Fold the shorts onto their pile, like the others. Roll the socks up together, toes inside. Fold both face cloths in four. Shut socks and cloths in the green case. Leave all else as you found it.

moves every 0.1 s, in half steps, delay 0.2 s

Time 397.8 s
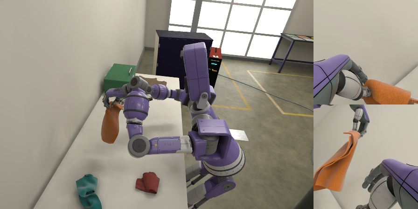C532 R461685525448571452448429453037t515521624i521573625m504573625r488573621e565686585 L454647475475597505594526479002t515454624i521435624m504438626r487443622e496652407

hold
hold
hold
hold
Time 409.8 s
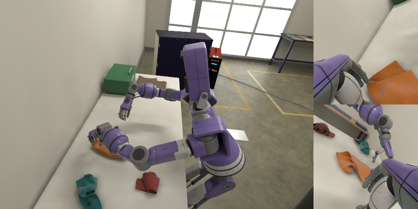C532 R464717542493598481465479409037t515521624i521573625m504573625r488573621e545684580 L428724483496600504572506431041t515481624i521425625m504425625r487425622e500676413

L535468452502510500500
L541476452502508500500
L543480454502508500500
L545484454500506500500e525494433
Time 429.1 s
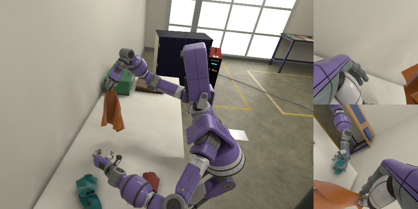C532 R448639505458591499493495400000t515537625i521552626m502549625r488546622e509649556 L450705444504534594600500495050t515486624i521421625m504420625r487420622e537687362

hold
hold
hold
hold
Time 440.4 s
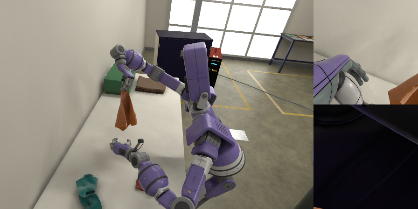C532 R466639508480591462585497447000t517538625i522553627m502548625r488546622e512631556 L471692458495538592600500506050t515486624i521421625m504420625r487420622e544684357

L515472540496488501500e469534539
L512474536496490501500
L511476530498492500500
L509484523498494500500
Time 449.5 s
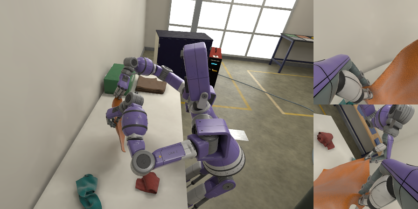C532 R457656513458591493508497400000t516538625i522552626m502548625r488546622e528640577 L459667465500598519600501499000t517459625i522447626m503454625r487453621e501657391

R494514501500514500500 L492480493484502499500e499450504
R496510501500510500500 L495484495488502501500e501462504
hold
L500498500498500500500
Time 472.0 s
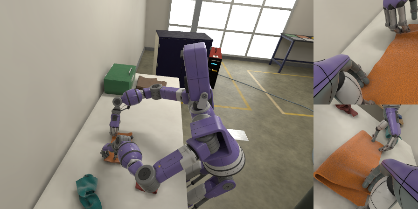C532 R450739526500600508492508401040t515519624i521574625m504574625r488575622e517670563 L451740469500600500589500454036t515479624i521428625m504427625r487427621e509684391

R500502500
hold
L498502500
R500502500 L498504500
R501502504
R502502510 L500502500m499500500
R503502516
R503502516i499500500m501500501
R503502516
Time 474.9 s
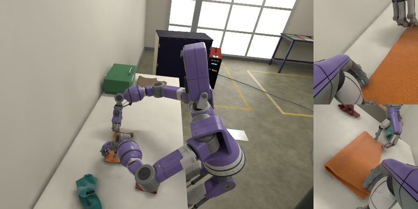C532 R452735534500600509492509401044t515517624i521575625m505577625r488577622e520668568 L451735469500600500588500453036t516479624i521428625m503427626r487427621e508682390

R501478457496500499500 L515464454503522505500
R501484447 L517472447503520503500
R502488442496500501500e490492492 L519476445503520503500
R502492442 L519478443505520503500
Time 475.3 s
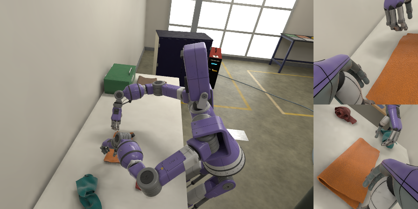C532 R452727529501600507492507401045t515517624i521577625m504577625r488577622e520665568 L453725462496600502582504442036t515479624i521428625m504427626r487427621e511677381

R502496442 L519478445505520505500
R504500442498500500500 L521476446505522505500e539470445
R506500440 L521476446507524505500
R506500441498500500500 L522478448507524505500
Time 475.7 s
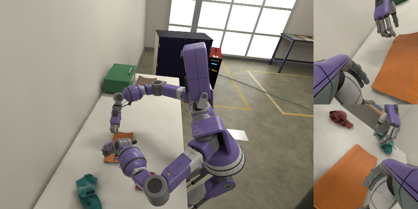C532 R453725517500600506492506401045t515517624i521577625m504577625r488577622e518665566 L457720451494600506572509431036t515479624i521428625m504427626r487427621e519673369

R505500438 L524480448507524505500
R505500438 L526482449507524505500
R506500443498500500500e486496481 L521484457507522505500
R506500452 L519486463507520503500
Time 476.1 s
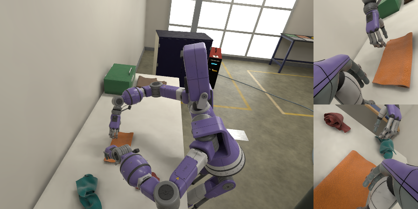C532 R454725503500600505492505400045t515517624i521577625m504577625r488577622e515666561 L462715439491599513557516419036t515479624i521428625m504427626r487427621e530666357

R505500464 L515490472504514501500
R503500475 L510496481502510502500
R501500487 L506498491
hold
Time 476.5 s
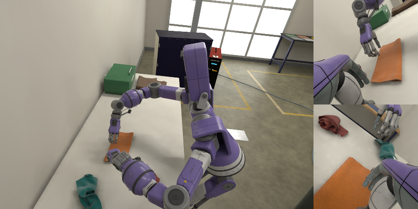C532 R455726494500600504492504400045t515517624i521577625m504577625r488577622e513665559 L466712433490598518547520414036t515479624i521428625m504427626r487427621e535665354

R500500500 L500500500
hold
hold
hold
R501500487
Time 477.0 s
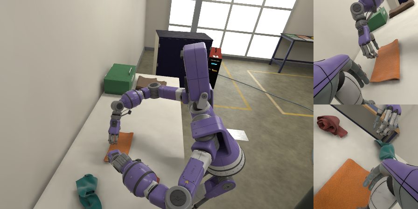C532 R456726492500600504492504400045t515517624i521577625m504577625r488577622e512665558 L466712432490598518545521413036t515479624i521428625m504427626r487427621e536665353

R504502471
R507504454502500500500
R509506445504500499500
R509506439504498499500
R508510439504498499500e479496459
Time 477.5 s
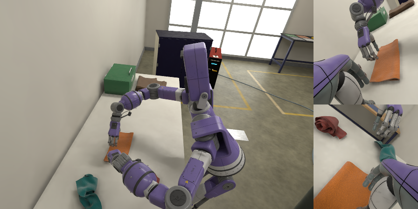C532 R456726487500600504492504400045t515517624i521577625m504577625r488577622e511666555 L466712432490598518545521413036t515479624i521428625m504427626r487427621e536665353

R508516441504498499500
R508518441504500501500
R508526443504500501500
R504532450
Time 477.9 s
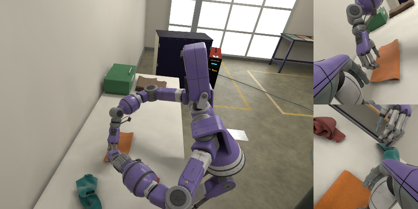C532 R458728475501600507493508401045t515517624i521577625m504577625r488577622e507666547 L466712432490598518545521413036t515479624i521428625m504427626r487427621e536664353

R503538467502500500500
R502540481502500500500
R500534492
R500526498
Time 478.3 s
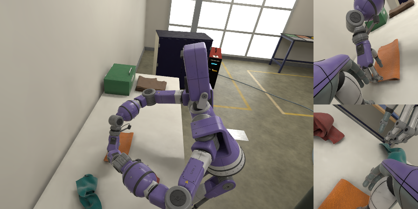C532 R459734465501599510493510401045t515517624i521577625m504577625r488577622e504669539 L466712432490598518545521413036t515479624i521428625m504427626r487427621e536664353

hold
hold
R500500500
hold
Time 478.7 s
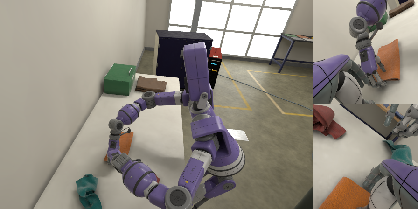C532 R459740464501599510493511401045t515517624i521577625m504577625r488577622e505672536 L466712432490598518545521413036t515479624i521428625m504427626r487427621e536664353

hold
R500504500
R500506502
R500508502
R500508502
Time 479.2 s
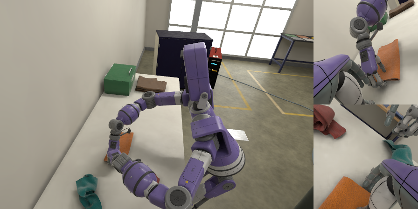C532 R459740464501599510493510401045t515517624i521577625m504577625r488577622e505672536 L466712432490598518545521413036t515479624i521428625m504427626r487427621e536664353

R500510502
Ri500500501
R500508502t500499500i500501501m501500501
hold
hold
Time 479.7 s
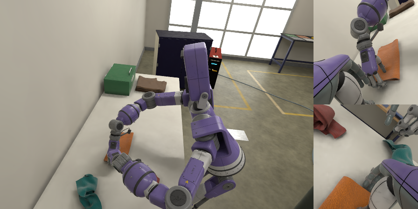C532 R459741463501600510493510401045t515517624i521576625m504577625r488577622e505673536 L467712432490598518545521413036t515479624i521428625m504427626r487427621e536664353

hold
R500508502498500500500i499502501
Rt500500501m499500500
Rm499501500
Ri499503500
hold
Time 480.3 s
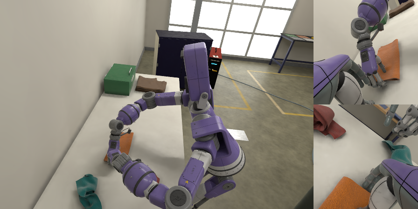C532 R459741463500600508493508401045t515516624i521575626m504576626r488577622e505673537 L467712432490598518545521413036t515479624i521428625m504427626r487427621e536664353

Ri500504500
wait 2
R500510502t500506499i500495500m500495500r500495500
R499508506
R500508508i500494500m500495500r500495500
R500508510t500505500i500494500m500495500r500495500
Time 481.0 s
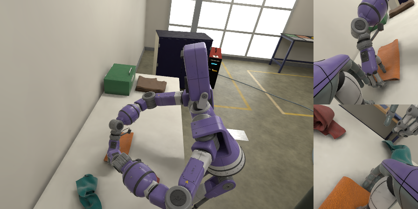C532 R459741463500600508493508401041t515518625i521575626m504575625r488575622e505673537 L467712432490598518545521413036t515479624i521428625m504427626r487427621e536664353

R502508508502498500500i500494500m500495500r500495500
R502508508t499503500i500494500m500494500r500495500
R502508508504500499500t499504500i500494500m500494500r500495500
R500508510t500504500i500493500m500494500r500495500
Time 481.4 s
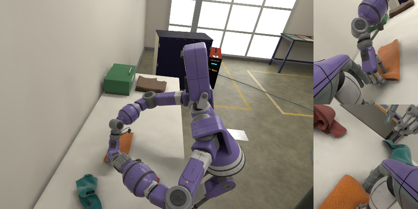C532 R459741465500600509494509401029t515524624i521568626m504568626r488568622e505673538 L467712432490598518545521413036t515479624i521428625m504427626r487427621e536664353

R500508510506500499500t500504500i500493500m500494500r500495500
R502510510506500499500t500504500i500493499m500494499r500495500
R502508508506500501500t499504500i500493499m500494499r500495500
R502508510506500501500t499504500i500493500m500494500r500495500
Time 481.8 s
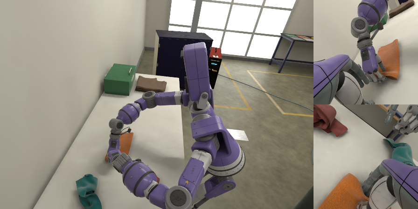C532 R459741466501599511493511401018t516528624i521561626m504561626r488562622e505673538 L467712432490598518545521413036t515479624i521428625m504427626r487427621e536664353

R502508508506500499500t499504500r500495500
R501508506t499504500i500494500m501495500r500495500
Rt500505500i500492498m501494499r500495500
Rt500506500i500492498m500493499r500495500
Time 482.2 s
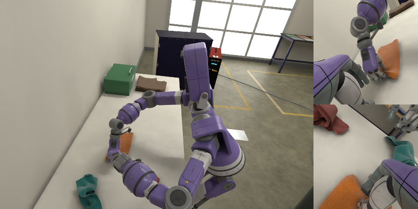C532 R460741467501599515493515401008t515532624i521555626m503555626r488556622e505672538 L467712432490598518545521413036t515479624i521428625m504427626r487427621e536664353

R501508504t500502500i500495499r500494500
R501508504t500509498i500494498m500497499r500495500
Rt502524491i498486494m501493496
Rt504536483i497479490m501490494
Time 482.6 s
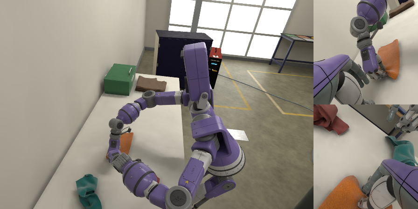C532 R460741467501599515493515401003t516533625i521551626m504551626r487549622e505671538 L467712432490598518545521413036t515479624i521428625m504427626r487427621e536664353

Rt504540480i498477488m501489493
Rt505539481i499478489
Rm502490495
Ri497477488
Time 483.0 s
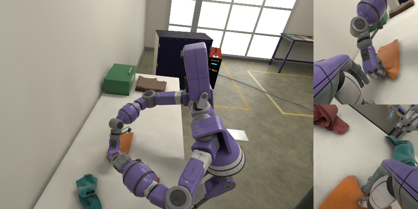C532 R460741468501599515493515401000t515535625i521550625m502549625r488547622e505671538 L467712432490598518545521413036t515479624i521428625m504427626r487427621e536664353

Rm503490495
Rt504538481i497476488
hold
R500504502
R500498502m503489495
R501488504496500501500
R501478504494500501500m502489494
R501470506492500500500
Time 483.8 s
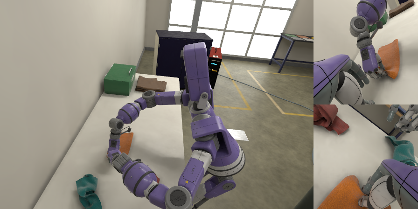C532 R459740468501599515493515401000t516536625i521550625m503548625r488547622e505671538 L466712432490598518545521413036t515479624i521428625m504427626r487427621e536664353

R500468508492500500500
R501470512490500500500
R501472514490500500500
R501476516490500500500
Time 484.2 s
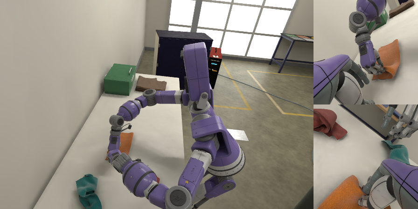C532 R460735469501599510493510401000t517536625i522550625m507548626r488547622e506670542 L466712432490598518545521413036t515479624i521428625m504427626r487427621e536664353

R501478516490500500500
R501484516492500500500
R501488512494500499500
R500494508
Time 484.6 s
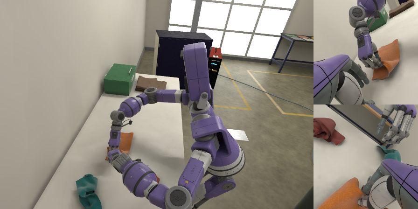C532 R460729472500600503493503400000t517536625i522550625m507548626r488547622e508670548 L466712432490598518545521413036t515479624i521428625m504427626r487427621e536664353

hold
R500500500
hold
hold
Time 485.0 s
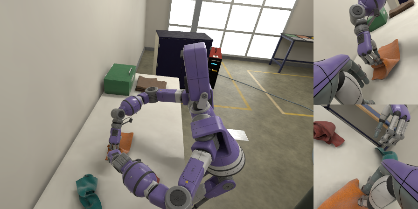C532 R460728474500600500493500400000t517536625i522550625m507548626r488547622e509670550 L466712432490598518545521413036t515479624i521428625m504427626r487427621e536664353

R499504494
R498512488504500501500
R499520484506500501500
R498524480508500500500
R498528482508500498500e488500472
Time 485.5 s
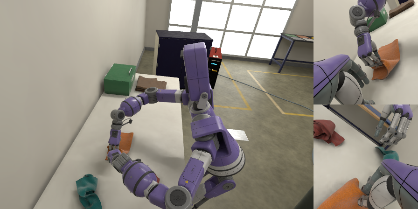C532 R459729472500600502493502400000t517536625i522550625m507548626r488547622e508670549 L466712432490598518545521413036t515479624i521428625m504427626r487427621e536664353

R499528484506500499500
R499526488
R500524490
R501520494
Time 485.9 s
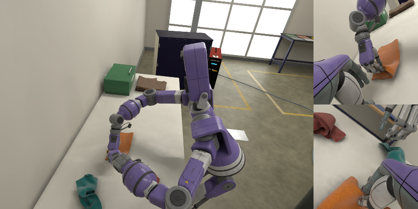C532 R459735469501600507493507400000t517536625i522550625m507548626r488547622e506670543 L466712432490598518545521413036t515479624i521428625m504427626r487427621e536665353

R501514496
R500508498
hold
hold
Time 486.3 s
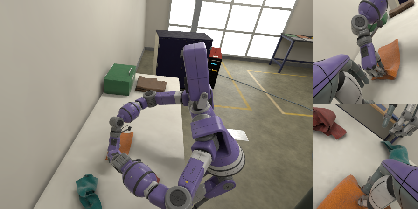C532 R459739467501600507493507400000t517536625i522550625m507548626r488547622e506673541 L466712432490598518545521413036t515479624i521428625m504427626r487427621e536665353

hold
Rt502533485i497482491m498492495r499504501
R500500500t500508497i500508501m497509500r498519503
R500500498t498476501i500531502m499533502r498537502
Rt498464500i500536500m498537500r500538499
R500498498t499465499i498527498r502523497
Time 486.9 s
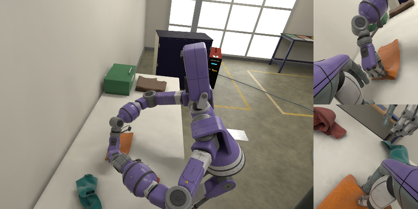C532 R459739467501600507493507400000t517537624i522553626m506551625r486554623e506673541 L466712432490598518545521413036t515479624i521428625m504427626r487427621e536665353

Rt500483499i499515498m498515498r502509497
R500498498t500496499r501503499
Rm500503500
R500500498
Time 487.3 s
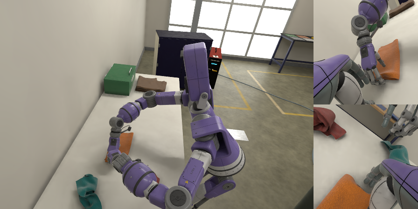C532 R459739467501600507493507400071t515502624i521588626m504588626r487590622e506673541 L466712432490598518545521413036t515479624i521428625m504427626r487427621e536665353

hold
R502500498
hold
R500500498
R500498498
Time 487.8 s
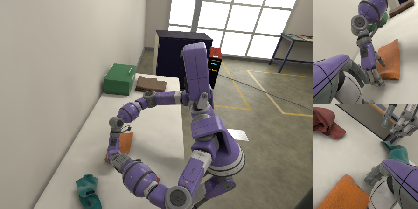C532 R459739467501600507493507400074t515502624i521592626m504591626r487591622e506673540 L466712432490598518545521413036t515479624i521428625m504427626r487427621e536665353

hold
R500500498
hold
R500500498
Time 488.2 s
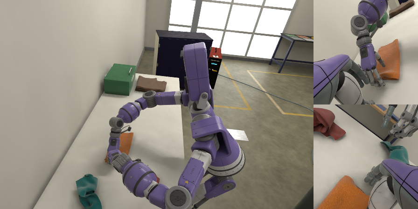C532 R459738466501600507493507400074t515502624i521592626m504591626r487591622e506673540 L466712432490598518545521413036t515479624i521428625m504427626r487427621e536665353

hold
R500498498
hold
R500500498
hold
R502500498
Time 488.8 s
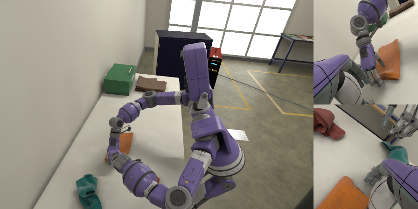C532 R459738466501600507493507400074t515502624i521592626m504591626r487591622e506673540 L466712432490598518545521413036t515479624i521428625m504427626r487427621e536665353

hold
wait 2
R499498506t500506501i500497500m500495500r500496500
R499498515498498500500t500506501
R500498520496500501500t500505500i500497500m500495500r500496500
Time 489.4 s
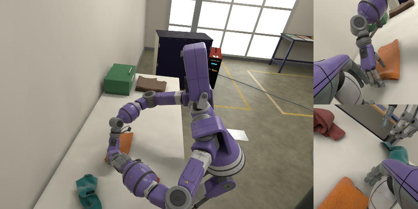C532 R459738465501600507493507400074t515502624i521592626m504591626r487591622e506673540 L466712432490598518545521413036t515479624i521428625m504427626r487427621e536665353

R502502520496500501500i500497500
R501504514i500497500r500498500
R500508508t500501500i500500499m500499500
R499510506t500508500i500497500m500497500
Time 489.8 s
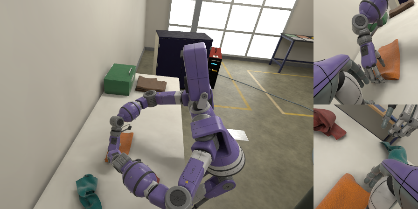C532 R459738469500600505493505400063t515508625i521588626m504586626r487587622e507673543 L466712432490598518545521413036t515479624i521428625m504427626r487427621e536665353

R499510504t500499500i500499500m500500499
Rt500498500m500501500
Rt500496500
Rt500497500
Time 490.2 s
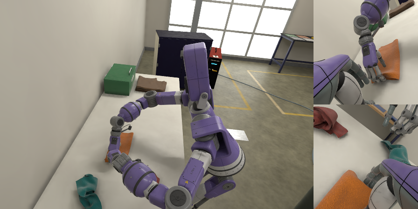C532 R459740470500600505494505400057t515512625i521585626m504584625r487586622e508674544 L466712432490598518545521413036t515479624i521428625m504427626r487427621e536665353

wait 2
R500504500
R500506500
R500506500
R500506500
